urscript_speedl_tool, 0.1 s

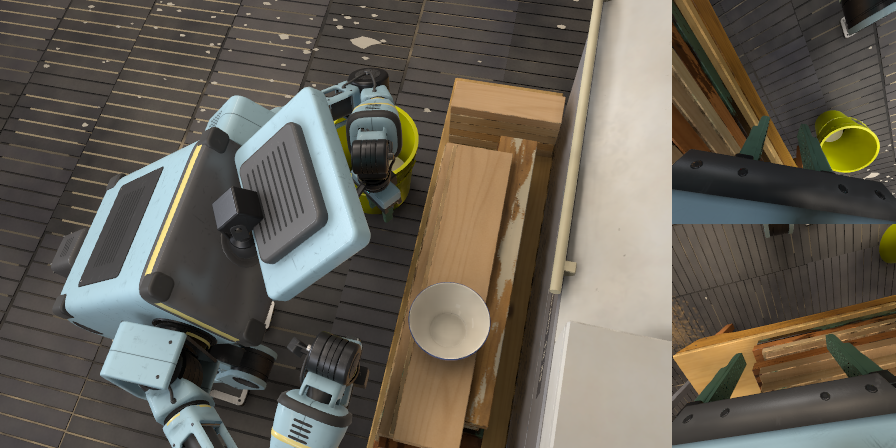R -115 1351 345, 2 100 6, 25 -6 97, 110. L -47 1463 765, 5 100 -6, -61 8 79, 40. Camera 2056, -9 89 45, 99 10 0

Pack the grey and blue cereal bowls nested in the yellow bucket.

speedl(in_tool([0.000, 0.000, 0.000, 0.00, 0.00, 0.00]), a=5) # right
rq_move(0) # right
speedl(in_tool([0.109, -0.163, -0.193, 0.19, 0.02, 0.23]), a=5) # left
rq_move(162) # left
